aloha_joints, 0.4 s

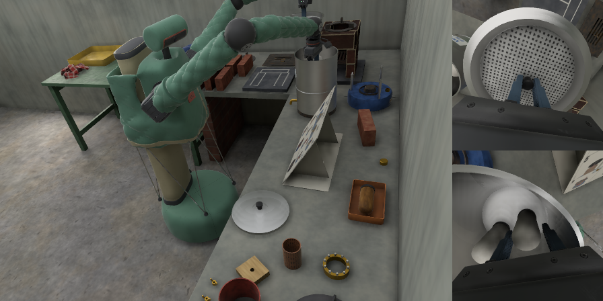R joints 127 5 -119 85 -50 72 84, 759 176 266, 0 0 -100, -34 -94 0, 59. L joints 147 64 -128 98 114 -102 28, 685 520 414, 0 0 -100, 0 100 0, 21. Torso joints 468. Camera 884 -1464 1002, -31 75 -58, 95 27 -17
[2.571, 1.114, -2.230, 1.707, 1.986, -1.783, 0.496, 0.19, 2.211, 0.083, -2.077, 1.490, -0.871, 1.262, 1.471, 0.53, 0.468]

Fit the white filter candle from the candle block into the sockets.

[2.571, 1.115, -2.230, 1.707, 1.986, -1.782, 0.496, 0.00, 2.103, 0.131, -1.928, 1.489, -1.020, 1.366, 0.626, 0.53, 0.469]
